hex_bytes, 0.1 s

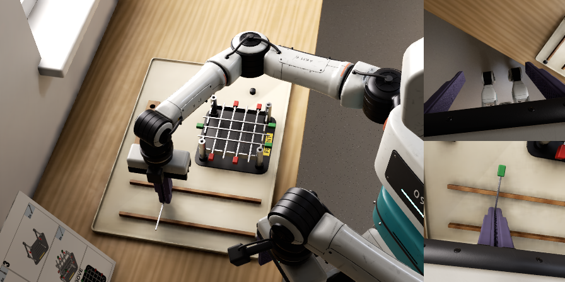R -156 1226 754, 0 100 0, 98 0 -20, 3. L 86 997 420, 0 100 0, -44 0 90, 128. Camera 1260, -3 80 60, 100 4 0

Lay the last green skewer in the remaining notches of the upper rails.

7FD7FF757800800800FFF800800800800800800000
